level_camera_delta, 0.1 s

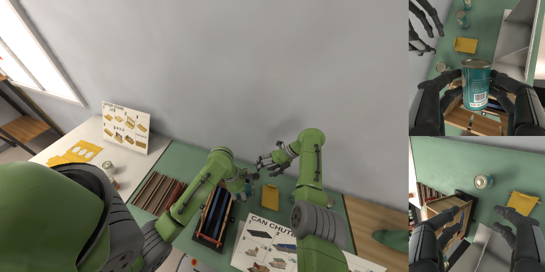R 296 647 383, -44 90 1, 90 44 -8, 62, tips 19 -39 147, 18 39 146, -18 39 147, -18 -39 146. L 163 607 263, 45 89 3, -16 11 -98, 47, tips 19 30 146, 18 -34 146, -18 -33 146, -18 30 146. Base. Camera 874, 0 73 69, 100 0 0

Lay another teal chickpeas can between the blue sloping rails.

R482528528500502479501t500500500i500500500m500500500r500500500 L455494474507507514485t500482495i500528492m500528492r500474491 B500500500
